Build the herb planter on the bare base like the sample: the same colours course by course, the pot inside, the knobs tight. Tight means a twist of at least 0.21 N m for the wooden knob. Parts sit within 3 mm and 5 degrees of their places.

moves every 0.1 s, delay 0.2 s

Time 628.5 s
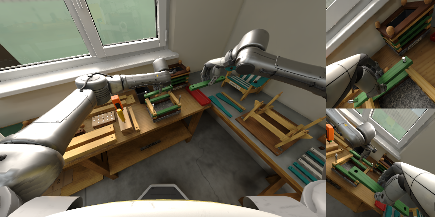C548 R560581375500600500452500588019t516532634i524568635m507567635r489565630e639544295 L494627411505599485537484409019t516468634i525433635m507433635r489435631e434564335 E500549

Rt494528490 L499503498t498494498i499503499m500501499r500501500
Rt494528490 Lt500500501i500499500m500499500r500499500
Rt494528490 Lt500501500
Rt494529489r499496499 Li500499500m500499500r500499500
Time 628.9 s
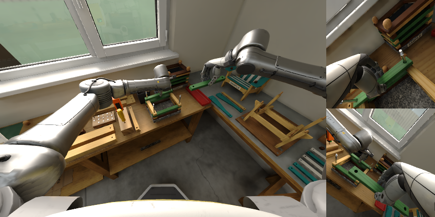C548 R560581375500600500452500588019t516532634i524568635m507567635r489565630e639544295 L494634411504599486537485408021t515469633i525432635m507433635r489434631e435568334 E500549

Rt494529489 Lt500500499i500499500m500499500r500499500
Rt494528490 Lt500502500i500497500m500497500r500496500
Rt494528490 Lt499506500i500493500m500492500r500491500
Rt493528490 Li500493500r500490500
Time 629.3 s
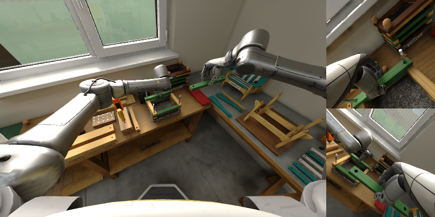C548 R560581375500600500452500588019t516532634i524568635m507567635r488565631e639544295 L495634411505599486537485408024t515471634i525430635m507431635r489433631e435568334 E500549

Rt493528489 Li500496500
Rt493528489 Lt500501500
Rt493528490
Rt493528490
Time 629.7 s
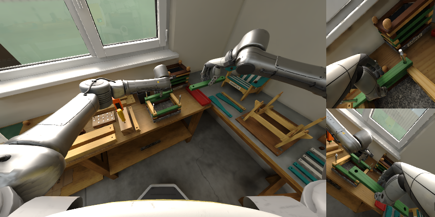C548 R560581375500600500452500588019t516532634i524568635m507567635r488565631e639544295 L495634411505599486537485408036t514476634i525423635m507423635r489422631e435568334 E500549

Rt493528490
Rt493528489
R497500499t493528489 L499497498t500499500r500501500
R488504500499500499500t493528490 L499487498t500496500i500501500m499501500
R477510501498500499500t493528490 L498474498t500499500i500500501m499500500
R465516503497500498500t493528490 L495460496501501500500t500497500i500501500m500501500
R457520505496500498500t493528489 L491452491501502500500t500501500i500499500m500499500e481475502
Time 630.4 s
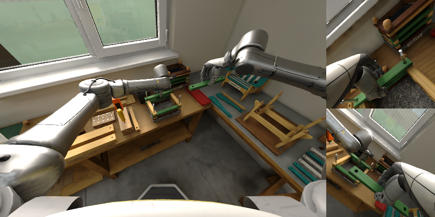C548 R558582375500600499452501588019t516532634i524568635m507567635r488565631e638545297 L495632411505599486537485408035t514475634i525424635m507423635r489423631e434567334 E500549

R452523505496500497500t493528489 L484451483502505500500e469474500
R451523505496500497500t493528489 L477458475502507500500i500499500e457479494
R452523505496500497500t493528490 L469471466503510500500
R452522505496500498500t493528490 L465482461503512500500
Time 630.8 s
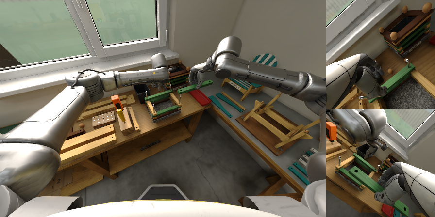C548 R543590377503600494452507587019t516532634i524568635m507567635r488565631e627551309 L491615408504599488534487407035t515474634i525423635m506423635r489423631e425558335 E500549

R452523505497500498500t493528490r501495498 L462492458503513501500
R453523505497500498500t493528489 L462500458503513501500
R455522504497500498500t493528489 L463509459503512501500e448503471
R460519504497500498500t493528489r500496499 L465518461503512501500e452505469
